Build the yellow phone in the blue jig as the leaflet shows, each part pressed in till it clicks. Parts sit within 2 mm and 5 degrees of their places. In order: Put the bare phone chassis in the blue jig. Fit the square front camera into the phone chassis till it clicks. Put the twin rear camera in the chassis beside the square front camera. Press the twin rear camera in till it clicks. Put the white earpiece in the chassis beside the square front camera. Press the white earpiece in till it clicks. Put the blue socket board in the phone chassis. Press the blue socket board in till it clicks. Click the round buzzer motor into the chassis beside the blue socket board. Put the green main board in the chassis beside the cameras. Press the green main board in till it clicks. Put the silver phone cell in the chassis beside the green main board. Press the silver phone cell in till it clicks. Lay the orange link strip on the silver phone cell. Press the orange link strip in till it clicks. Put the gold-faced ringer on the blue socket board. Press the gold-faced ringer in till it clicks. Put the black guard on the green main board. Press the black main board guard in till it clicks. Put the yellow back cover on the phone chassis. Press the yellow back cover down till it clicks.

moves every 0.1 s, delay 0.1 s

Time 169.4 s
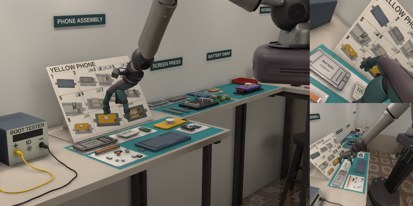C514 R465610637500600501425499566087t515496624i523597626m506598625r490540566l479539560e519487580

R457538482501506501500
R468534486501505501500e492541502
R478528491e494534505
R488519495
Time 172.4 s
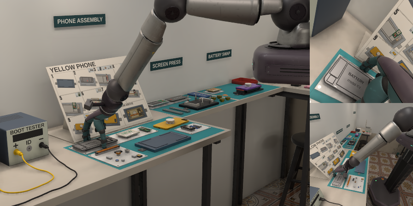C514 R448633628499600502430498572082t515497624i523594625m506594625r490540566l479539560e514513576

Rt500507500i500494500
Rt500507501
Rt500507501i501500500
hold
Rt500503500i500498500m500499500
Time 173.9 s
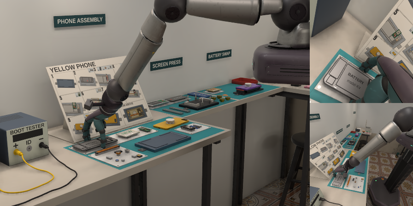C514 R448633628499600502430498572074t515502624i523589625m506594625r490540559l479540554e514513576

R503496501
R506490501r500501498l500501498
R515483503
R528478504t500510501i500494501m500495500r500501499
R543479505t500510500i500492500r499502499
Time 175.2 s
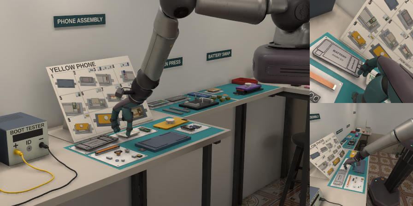C514 R473624632498600502430498571043t515519624i523575625m506579625r490540566l479539560e518509557

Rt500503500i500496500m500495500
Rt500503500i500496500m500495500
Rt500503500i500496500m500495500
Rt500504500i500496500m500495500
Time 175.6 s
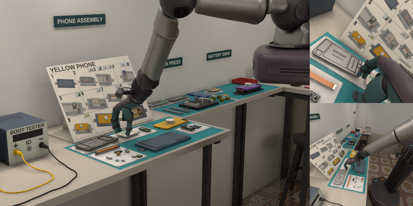C514 R473624632499600502430498571034t515523624i523570625m506573625r490540566l479539560e518508557

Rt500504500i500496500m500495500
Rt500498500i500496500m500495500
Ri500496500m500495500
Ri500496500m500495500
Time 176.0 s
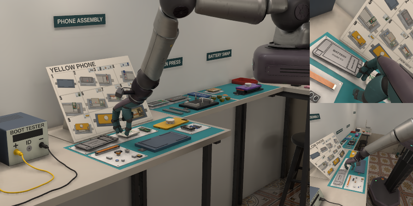C514 R473624632499600502430498571025t515526624i523565625m506566625r490540566l479539560e518508557

R495497500t500490500i500516500m500515500
R484494500500498500500t500479500i500529500m500528500
R470492499500496500500t500475500i500532500m500532500
R457493499500495500500
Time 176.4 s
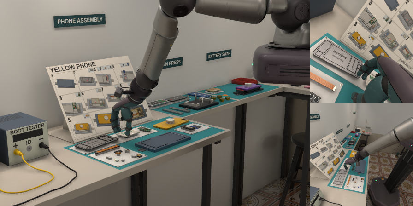C514 R471623632499600502429498571048t515514625i524578626m506578626r490540566l479539560e518508558

R450496499499494501500
R450503500499493501500
R459508501500494501500t500499500i500501500
R471514501
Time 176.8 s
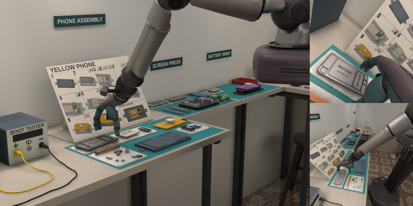C514 R457622631499600501425498566086t515496624i524597625m506598625r490540566l479539560e516503570

R484514500
R493510500500499500500
hold
hold
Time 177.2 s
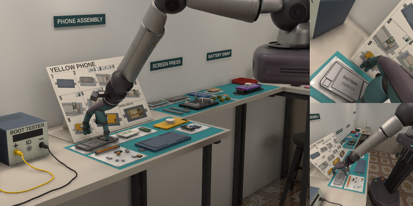C514 R449627631499600502423498564087t515496624i524598625m506598625r490540566l479539560e515507577

hold
hold
R501507499
R502514498
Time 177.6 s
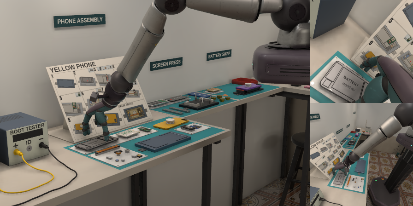C514 R449627631499600501423498563087t515496624i524598625m506598625r490540566l479539560e515507578

R502518498
R502517499
hold
R502506501
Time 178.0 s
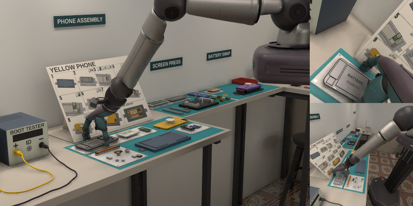C514 R449632630499600501423498563087t515496624i524598625m506598625r490540566l479539560e514512577

hold
hold
hold
Rt500505500i500495500m500495500
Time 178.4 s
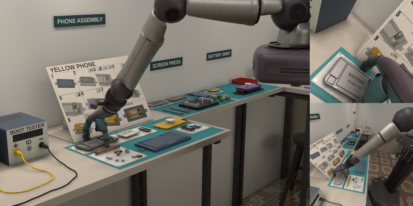C514 R449633630499600501423498563088t515495624i524598625m506598625r490540566l479539560e514513577

hold
Rt500506500i500496500m500495500
Rt500507500i500495500m500495500
Rt500507500m500495500
Rt500507501i500495500m500495500
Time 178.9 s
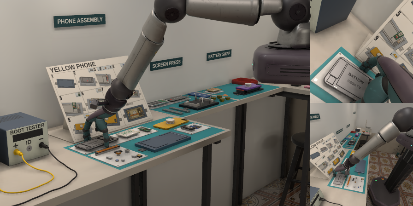C514 R449633630499600501423498563079t515499624i524593625m506592625r490540566l479539560e514513577

Rt500503501i500495500m500499500
Rt500505501i500499500
Rt500510501i500497500m500497500r500500499l500501498
Rt500513501i500496501m500496500r500500497l501500497
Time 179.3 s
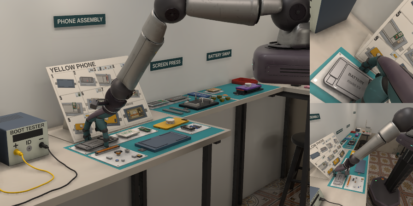C514 R449633630499600501423498563076t515499624i524590625m506592625r490540566l479539560e514513577

Rl501500497
Rr500500497l501501497
Rr500500497l501501497
hold
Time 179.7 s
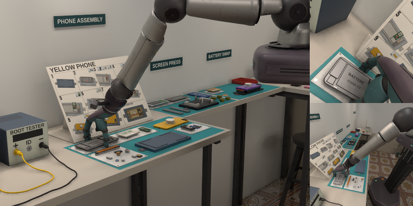C514 R449633630499600501423498563076t515500624i524590626m506592625r490540563l479539556e514513577

Ri500496500r500501497l500500498
hold
Rr500501497l500500498
hold
R501500500
Rr500501498l500501499
hold
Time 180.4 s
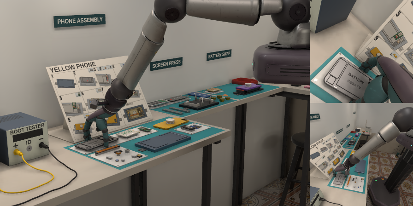C514 R449633630499600501423498564076t515500624i524590626m506592625r490541557l478540552e514513577

hold
Rr500502499l500501499
hold
hold
hold
hold
hold
hold
R501499501
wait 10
Rt501511501i500496500r499500501l500500501
R501498501t500506501i500499500m500499500r500498504
Rt501500500i500503500m500502500r500498507l501498505
Rt500498500i500505500m500503500r500498508l501498507
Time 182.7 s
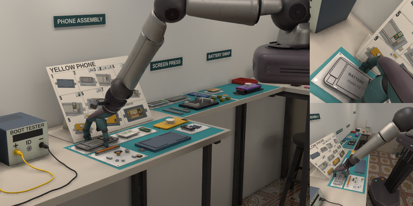C514 R449633630499600501423498563076t515500625i524590626m506592625r490542558l478542552e514513577

Rm500503500l501498506
Rr500499503l500499504
Rr500500502l500500502
Rr500500501
R502500500
hold
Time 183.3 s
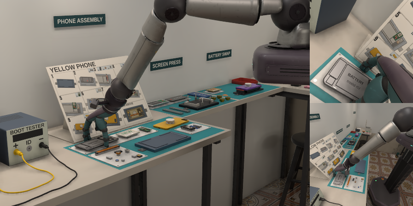C514 R449632630499600501423498563082t515498625i524595626m506595625r490541566l478539560e514513577

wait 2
Rt500504500i500496500m500495500
hold
Ri500496500m500495500
Rt500499500i500496500m500500499
hold
Ri500496500
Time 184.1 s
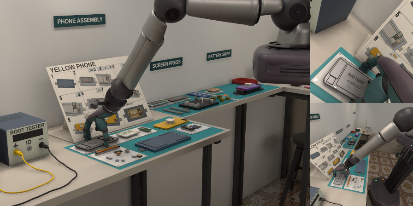C514 R449632630499600501423498563076t515500624i524590626m506592625r490541566l478539560e514513576

Ri500496500m500500501
Ri500496500
Rt500502500i500501500m500498500
Rt500507501i500499500m500496500r500500499l501500499
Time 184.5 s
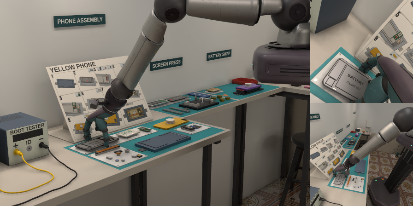C514 R449632630499600501423498563075t515499624i524587626m506592625r490541566l478539560e514513576

Rt500510501i500498500m500495500r500500497l501500497
Rt501508501i500496500
Rt501509501i500495500r500500497l501500497
Rr500500497l501500498
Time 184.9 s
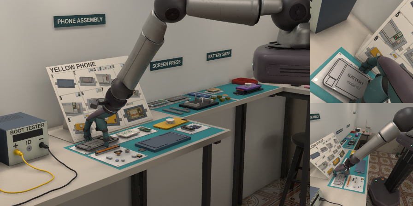C514 R450632630499600501423498563072t515501625i524587626m506588625r490540563l479539557e514513576

Rt501509500l500500498
Ri499496500r500500497l500500498
Rl500500498
Rt501510501i499495500m500497500r500501497l500501498
hold
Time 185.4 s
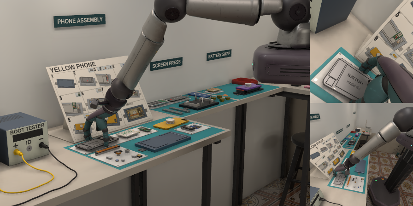C514 R450632630499600501423498563071t515501624i524587626m506588625r490540559l479539554e514513577

R501499501
R501498501i500494500r500501498l500501499
R503494501
R506488501
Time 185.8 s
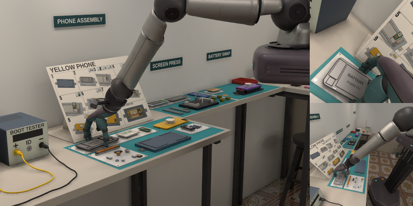C514 R450632630499600501423498563071t515502625i524587626m506588625r490542557l478541552e514512577

R515482501t500509500r499501499l500501499e502486487
R527479502
R541479504500501500500
R552482506500502500500
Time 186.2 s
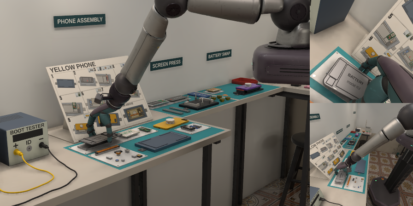C514 R454627631499600501423498563071t515502625i524587626m506588626r490543556l478542551e515509573

R559485507e508501460
R562489508500503500500e508507463
R563492508e507510471
R564496508500503500500e506512476
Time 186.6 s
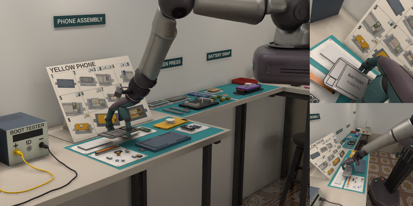C514 R472623633499600501424498565071t515502624i524587626m506588626r490543556l478542551e517509560

R564499508500503500500
R564501508500503500500
R562503507500503500500
R557506506
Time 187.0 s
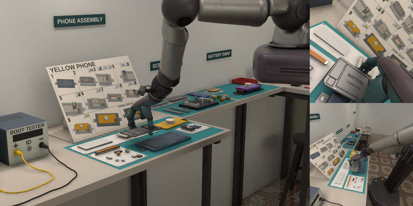C514 R491623635499600501426498567071t515502624i524587626m506588626r490543556l478542551e519514552

R549509506500502500500
R538511505
R526510504
R514507502
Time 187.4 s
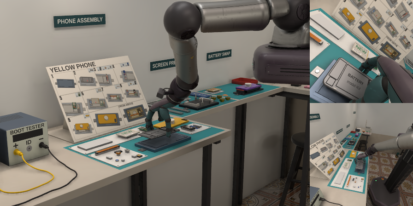C514 R506626637499600502428498569071t515502624i524587626m506588626r490543556l478542551e520522549

hold
hold
hold
hold
R502504500500501500500e503509495
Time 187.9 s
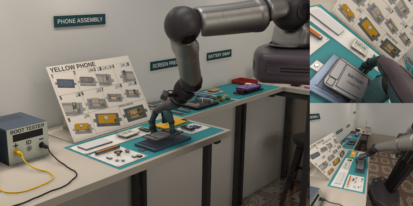C514 R508627637499600502428498569071t515502624i524587626m506588626r490543556l478542551e521525549

R503508499500502500500e507519489
R503510499500502500500e509524486
R503509499500502500500e510524486
R502506500
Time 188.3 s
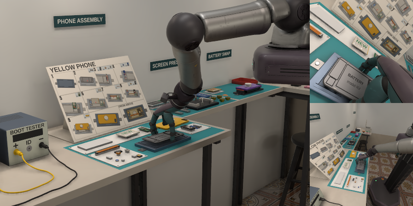C514 R509630636499600502429498570071t515502624i524587626m506588626r490543556l478542551e522529547

Rt502509500m500497499r500501500
hold
hold
hold
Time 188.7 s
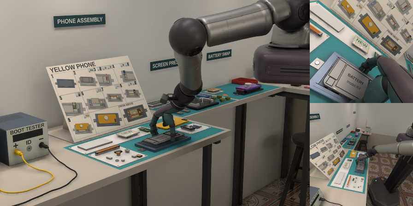C514 R509630636499600501429499571071t515502624i524587626m506588625r490543556l478542551e524532545

R501501500
R501500500
hold
R500500499
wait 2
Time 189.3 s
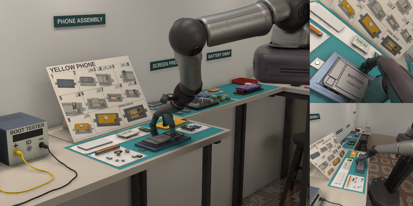C514 R509630636499600501429499571071t515502624i524587626m506588625r490543556l478542551e524532545

hold
R501500500500500501500
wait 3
Rt501507501i499495500m500498500
Rt500502500i500498500m500499500
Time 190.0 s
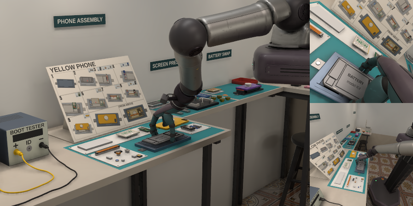C514 R509630636499600501429498571071t515502624i524587626m506588625r490543556l478542551e524532544

Rt500499500i500501500m500501500
Rt500497500i500503500m500503500
R501500501t500496500i500505500m500505500
hold
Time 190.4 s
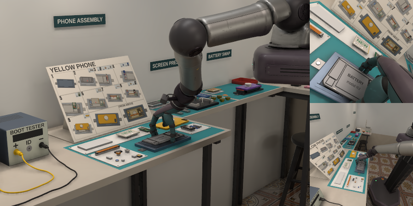C514 R509630636499600501429498571074t515499624i524588625m506589625r490543556l478542551e524533544

Rt500497500m500503500
Rm500502500
Rm500502500
Rm500501500
hold
Rm500499500
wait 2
Ri500501500m500499500
Rt500498500i498505500m499486497r500500501
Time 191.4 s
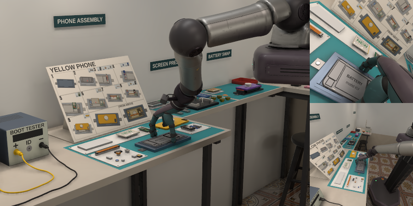C514 R509630636499600501429498571082t515496624i524592625m506593625r490543556l478542551e524533544

Rt500495500i494509500m498462481r500499502l500499501
Rt501493499i493511498m499456463r500498505l501498503
Ri494508498m501468460r500498508l500499504
Rt500497499m501487473r500499504l501498506
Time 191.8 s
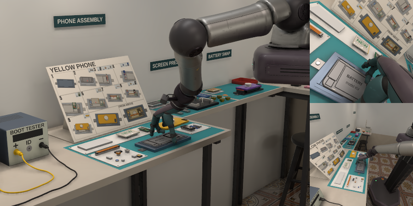C514 R509630636499600501429498571072t515490624i518603625m505550597r490542559l478540553e524533544

Rr500500502
Rm500499493r500500502l500500503
Rl500500502
R498496498t500515501i499488502r500499503
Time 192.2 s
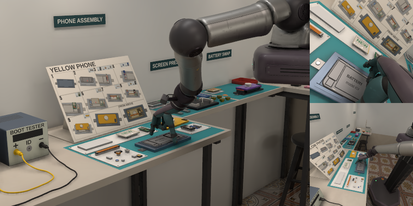C514 R509630636499600501429498571072t515488623i516606624m506543577r490541564l478539558e524533544

R491489492t500517500
R480484482t500515497i500488501
R468482470500499500500t500511491i500489492
R457485461t501511484i500489489e509463477
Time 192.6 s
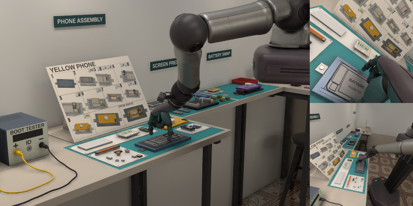C514 R505627633499600501429498571047t515506622i515592626m506543575r490540566l478539559e524529543

R450489455499499499500t501510486i501489483e511467477
R447494452t501511491i502490488e510469482
R445498451499499499500t501510497i502490494e509474485
R447503452t501512499i501490499e505478493
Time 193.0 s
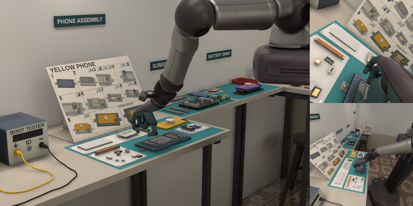C514 R490624619499600501429499570025t517519607i517576608m506543575r490540566l478539559e527519536

R451508456i501490500e499482503
R460513464i500495500e495489509
R470516474t500497500i500499499m500500499e495499508
R482515484i500496499m500500498r500500498l501500499e496505506
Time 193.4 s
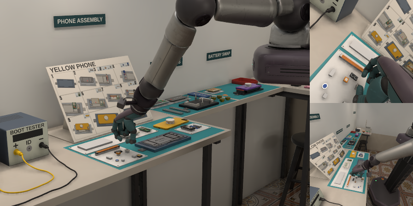C514 R475627606500600500428500570010t517529606i517566608m506543575r490540566l478539559e528512535

Rt500499500i500498500m501500500r500501500l501500500e498505503
Rt500503500r500501500
R500501499t500501500m500500501r500500501l500500501
Rt500502499i501497499m500500499r500500499l500500499
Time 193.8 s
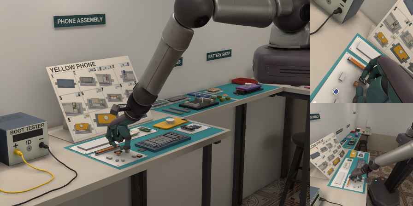C514 R471631602500600500428500570011t517528606i518564608m507543574r490541566l479539559e527514537

Rt500502500i500499500m500501500r500499500l500500501
Rt500502499i500498499r500500499l501500500
R501502501500499500500t500501501i499501501m500500501r500500501l500500501
R501507501
R501511501
R501512501i500501500
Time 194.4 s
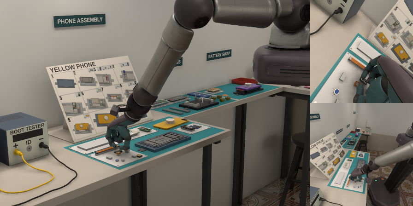C514 R471631602500600500428500569009t517530607i518563608m507543574r490540566l479539560e527514537

R501509501
hold
hold
R501500500
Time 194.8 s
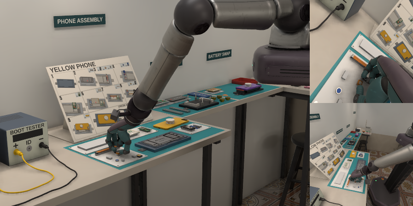C514 R471635602500600500428500569009t517530607i518564608m507543575r490540566l479539560e527518536

hold
hold
Rt500505500i500495500
hold
Ri501495500
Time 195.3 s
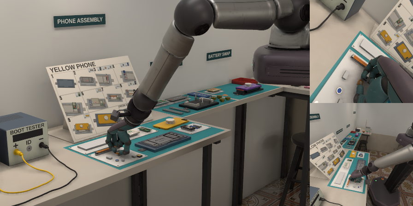C514 R471635602500600500428500569005t517532607i518562608m507543575r490540566l479539560e527518536

Ri501494500
hold
Rt500497499i500499499
Rt500501498i500498498m500500498r500500498l500500498
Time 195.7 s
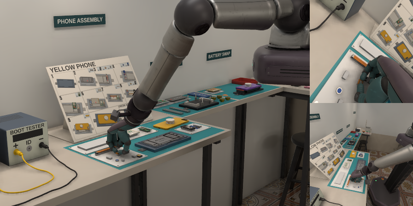C514 R471635602500600500428500569001t517534607i519557609m507543574r490540566l479539560e527518536

Rt501502498m500500497r500500497l501500497
Ri501497499m500500497r500500497
Rm500500497r500500497l501500497
Rt500502499i501496498m500500497r500500497
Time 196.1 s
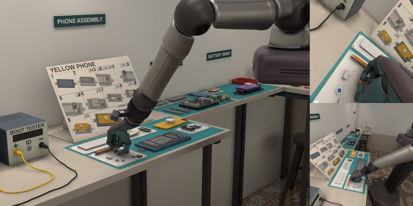C514 R471635602500600500428500569001t518534606i519557608m507543571r490540563l479539557e527518536

Rm500500497r500500497l500500498
Rm500500497r500501498l500501498
hold
hold
R501499501m500501499r500501499
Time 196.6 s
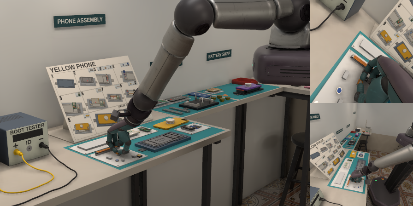C514 R471635602500600500428500569001t518534606i519557608m507543567r490541560l479540554e527518536

R502497501
R505491504
R509485509
R519481518
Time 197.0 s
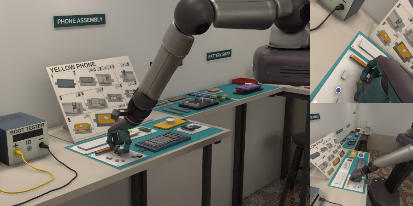C514 R472634603500600500428500569002t518534606i519557608m507544566r490541559l479540554e527518536

R530480528
R541482538
R548485545e502517497
R552489549
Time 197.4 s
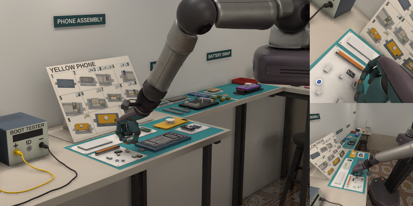C514 R480628611500600500428500569002t518534606i519557608m507544566r490541559l479540554e528517534

R553492551
R554495551
R554497551
R554500551
